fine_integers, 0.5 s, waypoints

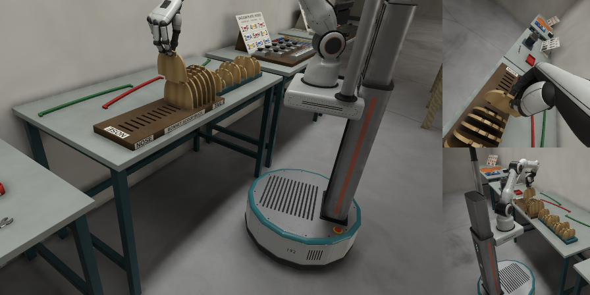R 643 352 1080, -2 -8 -100, 23 97 -8, 3, tips 21 54 176, 34 78 177, 9 78 177, -14 60 80, -31 59 72. Base. Camera 26 1444 1381, 28 -81 -51, -93 -36 6
64337,35196,108050,-3682,-31113,1232,272,2122,5416,17597,3383,7830,17737,879,7806,17735,-1393,6041,7975,-3111,5944,7230,0,0,0

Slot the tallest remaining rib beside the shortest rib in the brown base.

64798,38072,98058,-3676,-30998,4694,53,2311,6759,17152,3232,7118,17481,833,7217,17450,-1411,6075,7963,-3061,5942,7219,-12,2,0
